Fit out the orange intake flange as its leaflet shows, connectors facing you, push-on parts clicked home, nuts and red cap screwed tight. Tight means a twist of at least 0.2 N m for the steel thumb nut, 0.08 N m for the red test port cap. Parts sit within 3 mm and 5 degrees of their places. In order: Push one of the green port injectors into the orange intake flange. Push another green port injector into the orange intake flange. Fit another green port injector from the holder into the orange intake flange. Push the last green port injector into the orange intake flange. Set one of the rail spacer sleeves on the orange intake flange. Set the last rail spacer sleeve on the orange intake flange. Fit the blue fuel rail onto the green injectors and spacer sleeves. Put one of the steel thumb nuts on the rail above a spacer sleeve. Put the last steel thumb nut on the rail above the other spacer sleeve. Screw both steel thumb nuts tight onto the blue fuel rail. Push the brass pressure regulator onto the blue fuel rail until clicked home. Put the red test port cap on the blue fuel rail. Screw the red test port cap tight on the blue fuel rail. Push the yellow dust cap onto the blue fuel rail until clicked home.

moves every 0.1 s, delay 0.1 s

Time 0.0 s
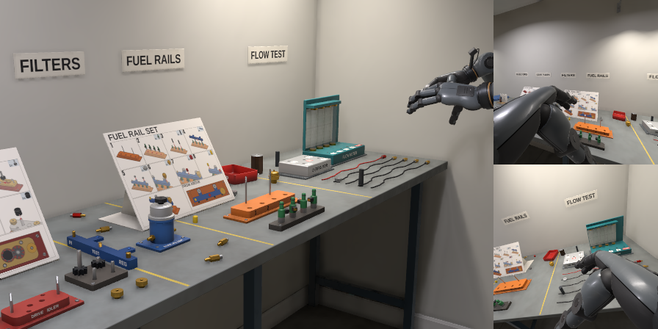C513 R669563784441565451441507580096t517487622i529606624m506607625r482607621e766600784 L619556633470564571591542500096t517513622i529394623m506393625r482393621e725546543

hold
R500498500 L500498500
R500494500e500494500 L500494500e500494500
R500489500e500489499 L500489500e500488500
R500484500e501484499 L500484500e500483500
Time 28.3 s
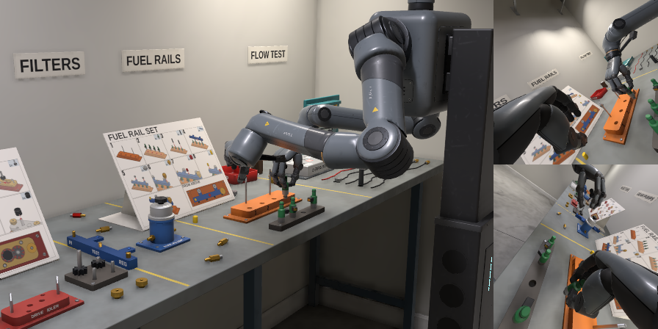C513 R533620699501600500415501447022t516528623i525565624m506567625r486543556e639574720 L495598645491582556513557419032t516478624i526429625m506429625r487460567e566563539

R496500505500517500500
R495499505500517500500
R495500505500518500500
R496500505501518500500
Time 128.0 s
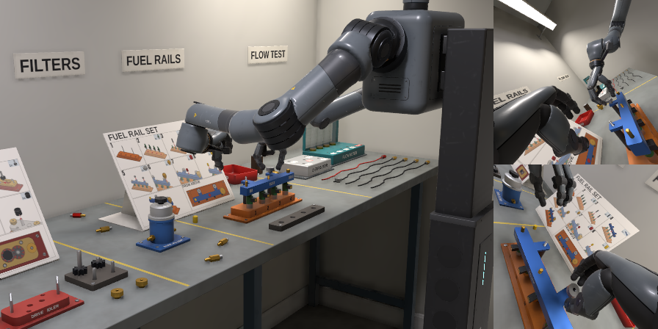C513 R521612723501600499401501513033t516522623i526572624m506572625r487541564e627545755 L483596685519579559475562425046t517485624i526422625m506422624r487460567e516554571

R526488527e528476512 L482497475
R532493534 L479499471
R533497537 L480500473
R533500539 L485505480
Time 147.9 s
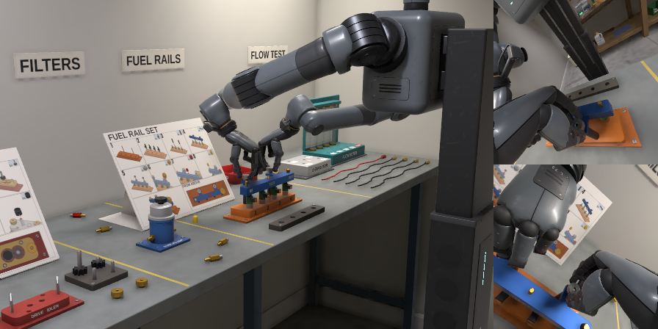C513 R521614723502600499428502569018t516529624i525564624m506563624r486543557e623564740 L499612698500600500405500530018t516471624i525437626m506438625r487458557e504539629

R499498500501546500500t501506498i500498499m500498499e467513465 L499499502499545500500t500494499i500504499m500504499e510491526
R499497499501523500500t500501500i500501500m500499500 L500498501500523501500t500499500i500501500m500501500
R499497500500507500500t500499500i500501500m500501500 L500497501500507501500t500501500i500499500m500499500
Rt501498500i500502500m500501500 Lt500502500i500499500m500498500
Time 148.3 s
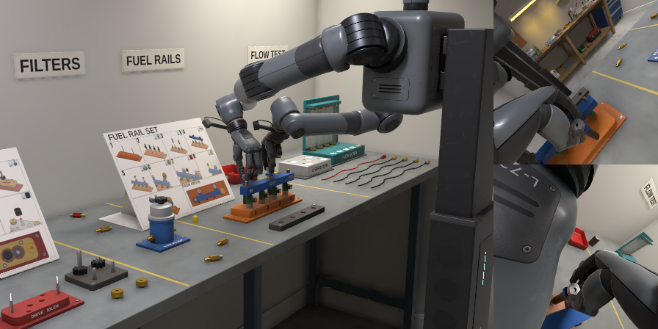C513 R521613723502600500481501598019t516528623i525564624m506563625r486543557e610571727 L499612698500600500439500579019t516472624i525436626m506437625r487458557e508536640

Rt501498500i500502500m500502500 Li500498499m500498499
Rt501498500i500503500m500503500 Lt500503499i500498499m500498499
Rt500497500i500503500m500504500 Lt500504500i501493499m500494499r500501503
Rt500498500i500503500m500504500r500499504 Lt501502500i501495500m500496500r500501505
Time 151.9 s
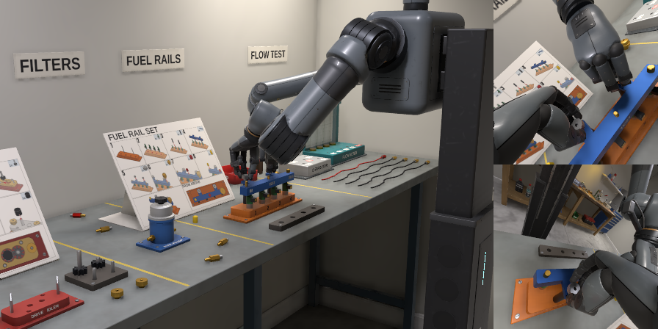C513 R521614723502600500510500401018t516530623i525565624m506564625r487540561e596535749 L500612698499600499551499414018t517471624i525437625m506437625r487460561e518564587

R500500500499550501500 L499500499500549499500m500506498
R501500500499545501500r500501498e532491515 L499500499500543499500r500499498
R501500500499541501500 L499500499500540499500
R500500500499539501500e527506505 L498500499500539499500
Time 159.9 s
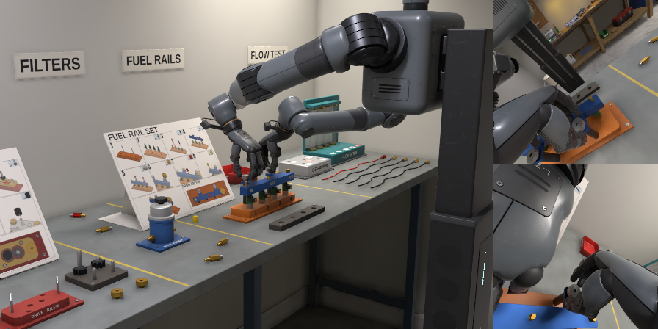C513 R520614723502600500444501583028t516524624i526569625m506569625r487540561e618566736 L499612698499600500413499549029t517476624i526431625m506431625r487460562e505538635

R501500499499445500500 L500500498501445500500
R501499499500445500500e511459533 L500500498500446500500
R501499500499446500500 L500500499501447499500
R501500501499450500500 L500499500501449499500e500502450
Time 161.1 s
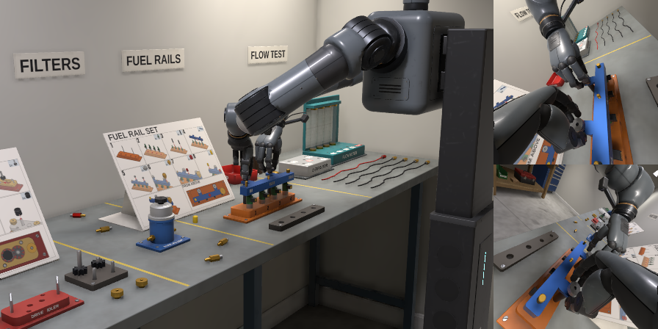C513 R522614724502600500457501410029t516524624i526569625m506570625r487540566e609532757 L500612698500600499500499400029t517476624i526431625m506431625r487460566e507551586

R499500499500447499500 L500500501500447501500
R499500500500445499500t500505500i500496500m500495500e451498466 L500500501500445501500t500495500i499505500m500505500
R499499500500445499500i500495500 L500500501500444501500i499506500
R499499500501445499500t500505500m500495500 L500500500499445501500t500495500i499506500m500505500
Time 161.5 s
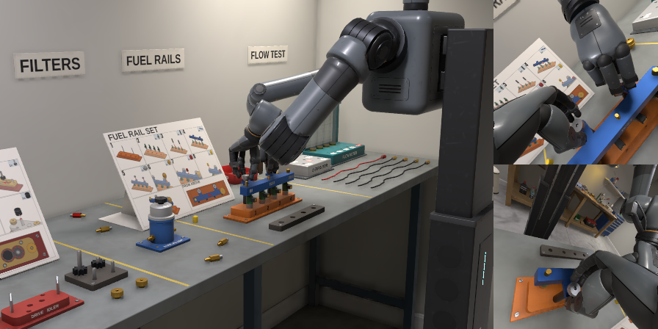C513 R521614724501600499534498406027t516525624i525569625m506569625r487540566e590534745 L500612699501600500572499430027t517475624i525431625m506431625r487460566e522569591

R500500500502445499500t500504500i500501500m500495500 L500500500499445501500t500501500i499506500m500505500
R500499501501454499500t500499500i500501500m500497500e479494475 L501500501499454501500i500501500m500505500
R500499501501475499500t501503499i500497499m500499499 L502500501498475501500m500506500
R500500501501501500500t501508498i499494499m500497498r500500498 L502500500498501500500t501494499i500504499m500502499
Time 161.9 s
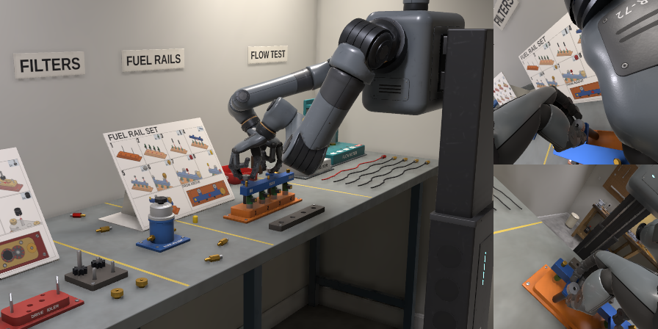C513 R521614723502600498590498457021t517528624i525568625m506564625r487540566e576533732 L499612699500600501600500501021t516475624i525437626m506437625r487460566e535577609

R501500501501529500500t501510497i499493498m500495497r500500497 L501500500499529500500t501490498i499507498m500504497r500500498
R501500501501548500500 L502501500500548500500t501486497i499508498m500505497r500500497e476488455
R501500500500554500500r500500497 L502500499500554500500
R501499500500556500500r500500497e539502537 L501500499500555500500t500488497r500500497
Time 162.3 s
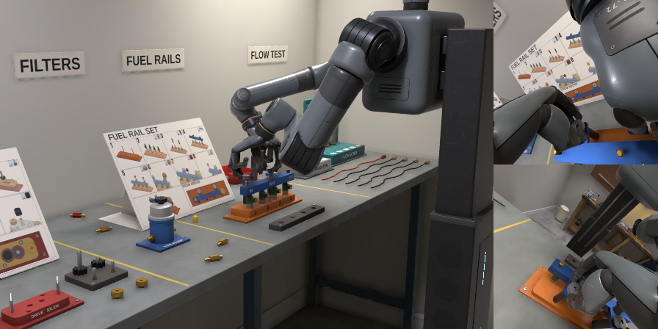C513 R521614724502600499572498430018t516530623i525565624m506564624r487540564e580534737 L500612699500600499595500468018t517473624i525438625m506438624r487460565e530575601

R501499500500556500500 L501500499500555500500t500489497r500500497
R501499500499555501500t502509498r500500497e548499534 L501500499500555500500
R500499500499554501500 L500500499500554500500r500500497
R500499500499552501500 L500500499500552499500
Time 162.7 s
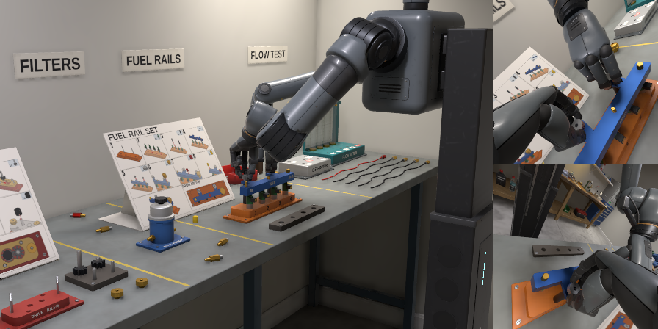C513 R521614723502600500498500400018t516530623i525565624m506564624r487540560e599534751 L500612699499600499541499409018t517472624i525437625m506438625r487460561e516562587

R500500500499546501500r500501498e535489517 L499500498500546499500
R500500500500541501500 L499500498500540499500r500499498
R500500500500538501500e524496508 L498500499500538500500
R500500499499537501500m500496499r500501499e526515502 L498500499500537500500
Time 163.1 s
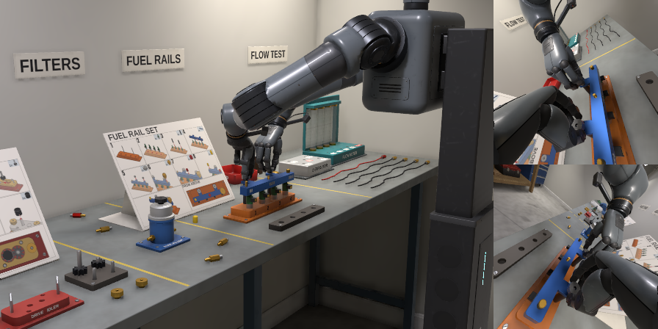C513 R522614723503600500433502425018t517530623i525566624m506564624r487541558e614530759 L500612698499600499473499404018t517472623i525437625m506437625r487459559e503546589

R500499499499537501500 L499500500499537500500t500490498i499508498r500499499
R500500499500539501500 L499500500499540500500
R499500498500545501500 L499500500500546499500
R498500498500551501500 L498500500500551499500
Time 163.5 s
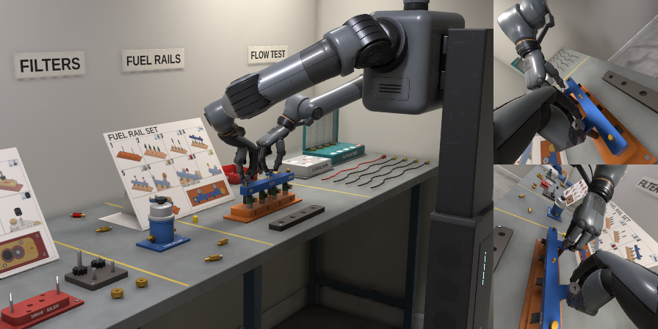C513 R522614723503600500404502473018t516530623i525565624m506564624r487542557e625539757 L500612698499600499426499433018t517472624i525437625m506437625r487458557e500542601

R498500499500554501500 L498500500500554500500
R498499500500555500500e487540469 L499500501500556500500
R497500500501555500500 L499500501499556500500
R497500500501555500500e468529462 L499500501499556501500
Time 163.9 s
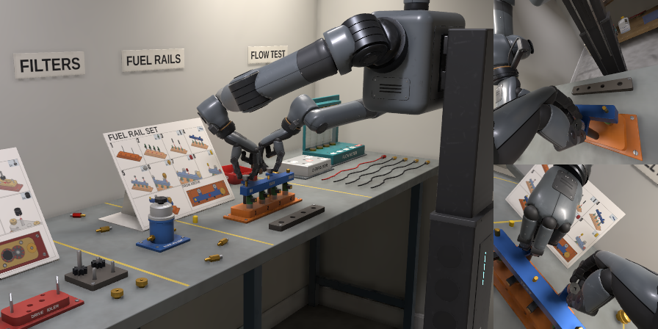C513 R521614723502600498413502549018t516530623i525565624m506564624r487542557e626559746 L499612698500600501400500505018t517472624i525437625m506437625r487458557e502541623

R498499500501556500500 L499500502499556501500
R498499500501548500500t502507499i500498500m500498500 L499500502499549500500t499493498i500505498m500503498
R499498500501528499500t501502500i500499500m500499500 L500498502499528500500t500498500i500501500m500501500
R499498500t500499500i500501500m500501500 L500498501500510500500t500501500i500499500m500499500
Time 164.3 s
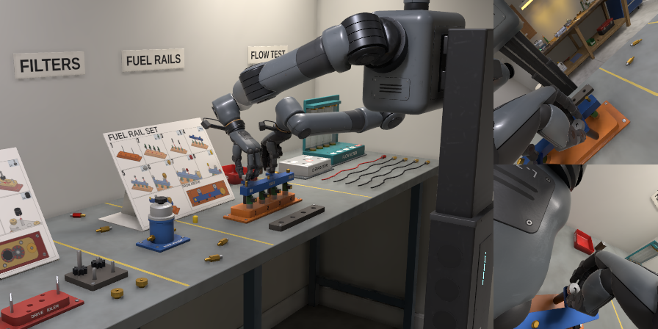C513 R521614723501600499478501598019t515529623i525564624m506564625r487542557e611570728 L499612698500600500437500578019t517472624i525437625m506437625r487458557e508538640

Ri500502500m500501500 L500498501500502500500t500502500i500499500m500499500
Rt500498500i500503500m500502500 Lt500502500i500499500m500498500
Rt501498500i500503500m500503500 Lt500503500i500498500m500498500
Lt500505500i501493499m500495499r500501502
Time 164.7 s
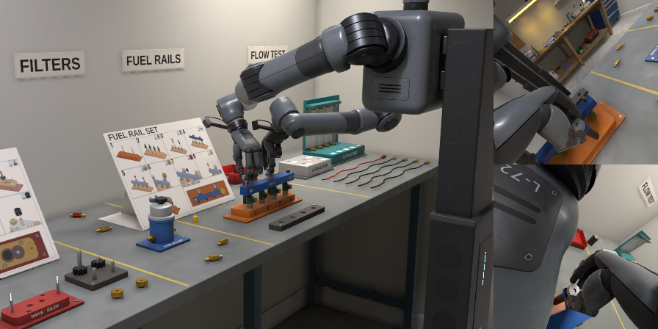C513 R520613723501600500482501598023t515526624i525566624m506565625r487542557e610570727 L499612698500600500440500580023t517473624i525434626m506435625r487458557e508537640

Rm500502500 Lt500502500r500501505
R500500500500488500500i500501500m500502500r500499505e508495513 L500501500500488500500i500497499m500497500r500501505e497498496
R500500499500466500500 L501501500500466500500r500501506
R501501500499450500500i500501501r500499505 L500501499500450500500i500502500r500501505
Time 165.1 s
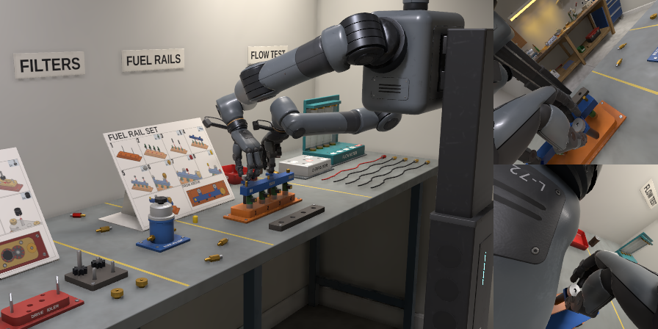C513 R520613723501600500475501597026t516525624i525568624m506568625r487542558e611569729 L499612698500600500434500575031t517477624i526428625m506430624r487459561e508537640

R502501500499445500500t501499500m500501500r500499505e535474541 L501501499500445500500
R502500499500445500500i500501500 L501500499500445500500r500500502e486508452
R501500499500445500500 L500499498501445499500
R501500500499445500500r500500501 L500499498501445499500
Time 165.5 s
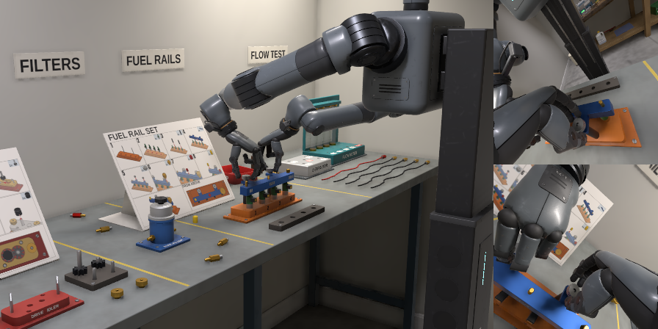C513 R521614723502600500414502551028t517524624i526569625m506569625r487540565e625559745 L499612698499600499400499508030t517476624i526430625m506430625r487460566e502541625

R502500500499446500500r500500501 L500500499501447499500e497504445
R501499501499450500500 L501500500501451500500
R500499502499457500500r500500501 L501500500501457500500
R500499502499462500500 L501501499501461500500
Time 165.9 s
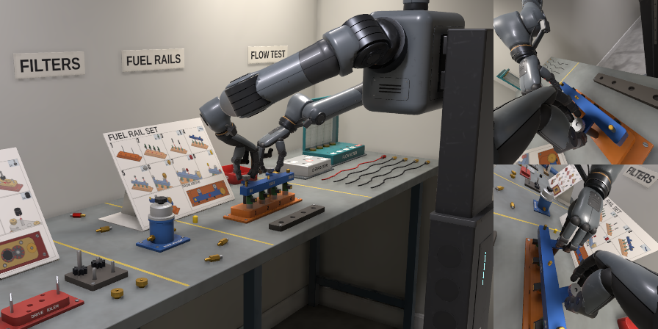C513 R521615723503600500404502474029t517524624i526569624m506569625r487540566e625540757 L499612698499600499425499434030t517476624i526430625m506430625r487460566e500542602

R500499502500464500500 L501501499501463500500e511512471
R500499502500463500500 L502500500501463500500
R500499500499462499500 L502499500501462500500e518522480
R500499499499458499500 L501499501501459500500
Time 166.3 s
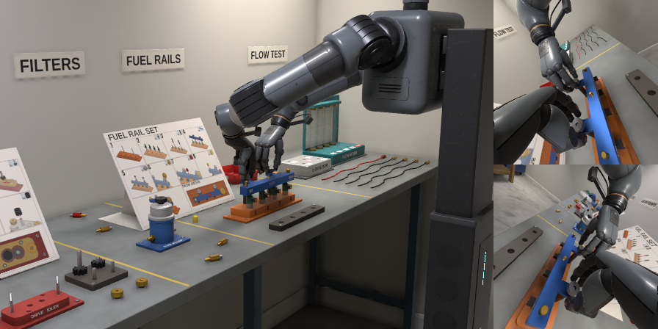C513 R522615724502600501433502426029t517524624i526569624m506569625r487540567e614529759 L500613698500600499473499404030t517476624i526430625m506430625r487460566e503546589

R499499499500452499500 L501500501500454500500
R499499500500449499500t500505500i500496500m500494500 L501500501500449501500t500494500i499505500m500506500
R499499500499446499500 L500500501500446501500
R499500499500445499500t500505500i500496500m500494500 L500500501500445501500i499506500m500506500
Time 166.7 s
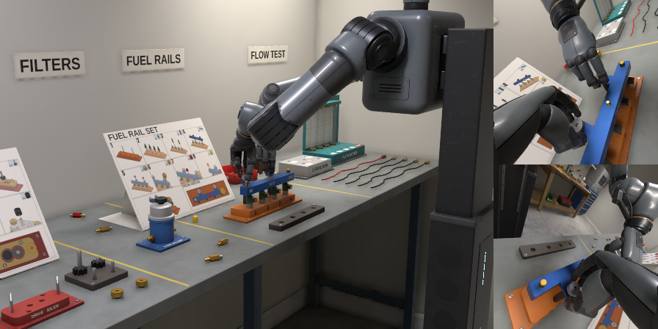C513 R521614724501600500496500400027t517525624i526569624m506568625r487540567e600533752 L500612698501600499540499408028t517475624i525431625m506431625r487460566e515561586

R500500500500445499500t500505500i500501500m500500499e455496463 L500500501500444501500t500499500i499506500m500506500
R500499501500455499500t500501500i500499500m500499500 L501500501500455501500i500501500m500506500
R500499501501477499500t500504499i500498500m500497499r500500499 L501499501499477501500t501496499i500502499m500501499
R501500500501504499500t500507498i500495499m500493498r500500497 L501500500499504501500t501492498i500503499m500502498r500500499
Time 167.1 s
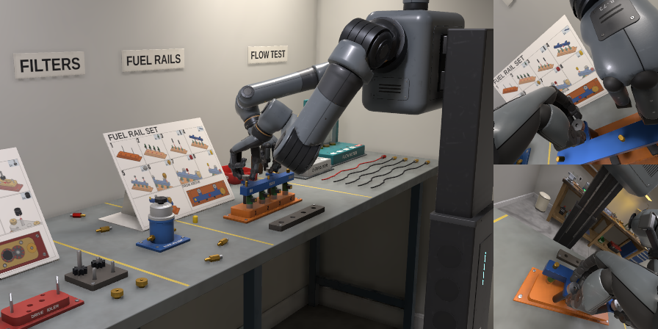C513 R521614724501600498566498425021t517529624i525568625m506565625r487540567e581533738 L500612699501600500592500462020t516473624i525437625m506437626r487460566e529575599

R501500500501531500500t500509497i500494498 L501500500499531501500t501488497i500505498m500504497r500500497
R501500500501549500500r500500497e536501533 L501500499499548501500t501490498i500504499m500504498e472476464
R501500500500555500500t501510497i500495499m500493498r500500497 L501499499500554500500t501490498i500505499r500500497
R501500500499555501500r500500497e548498534 L500499499500555500500t501490497m500505498r500500497
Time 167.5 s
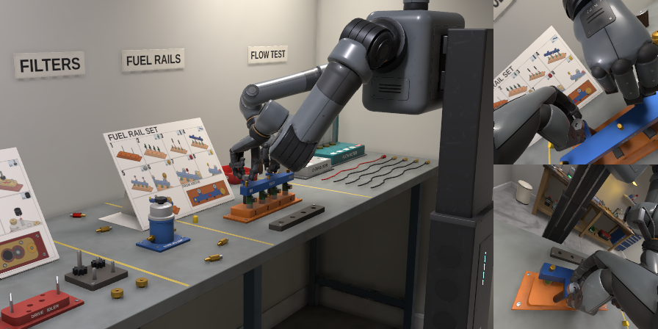C513 R521614723502600500537499407018t516530623i525565624m506564625r487540564e589534744 L500613699499600499573500432018t517471624i525436625m506437625r487460564e523570592

R501499500499554501500t502510498r500500497 L500500499500554500500t500489497i499507498m500506498
R501500500499551500500r500500497 L500499499501551499500r500500497
R501500500499545501500 L499499500500544499500r500500497
R501500500500540501500r500501498e526485513 L499500500500539499500
